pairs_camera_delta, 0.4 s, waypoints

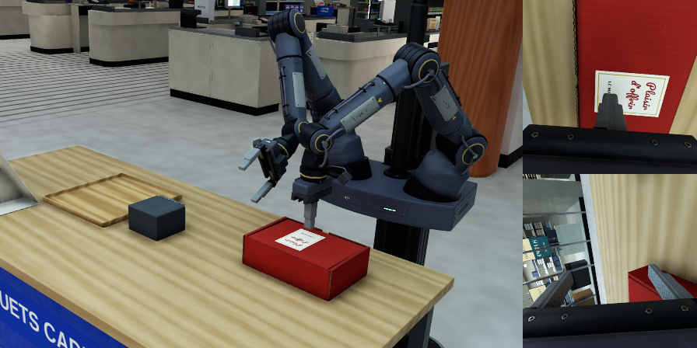R -30 23 1540, -58 64 -50, 26 73 63, 110. L 122 126 1472, -5 94 33, -64 22 -74, 0. Base. Camera 702, 5 -94 -32

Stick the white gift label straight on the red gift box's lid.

R: position x=+1 y=-1 z=+0 rotation rx=-0.1 ry=+0.0 rz=+0.1 | L: position x=-4 y=-88 z=-60 rotation rx=+0.0 ry=+0.0 rz=+0.1 grip=+58 | base forward=+0 left=+0 turn_left=+0.0
